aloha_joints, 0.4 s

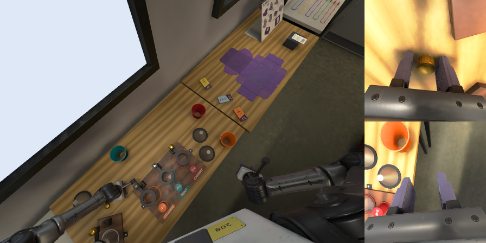R joints -5 64 -77 135 -19 -93 -50, 142 -330 229, 39 -39 -83, -70 -71 0, 40. L joints 30 49 -101 83 39 -37 -25, 263 343 15, 0 0 -100, -100 0 0, 40. Torso joints 639. Base. Head -20 69. Camera 213 -19 962, 34 -12 -93, -34 -94 0
[0.531, 0.855, -1.758, 1.450, 0.676, -0.646, -0.436, 0.43, -0.087, 1.120, -1.347, 2.363, -0.335, -1.620, -0.866, 0.42, 0.639, 0.000, 0.000, 0.000, -0.349, 1.200]

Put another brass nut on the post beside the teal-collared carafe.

[0.531, 0.855, -1.758, 1.450, 0.676, -0.646, -0.436, 0.00, -0.087, 1.121, -1.347, 2.363, -0.335, -1.620, -0.866, 0.42, 0.639, 0.000, 0.000, 0.000, -0.348, 1.200]
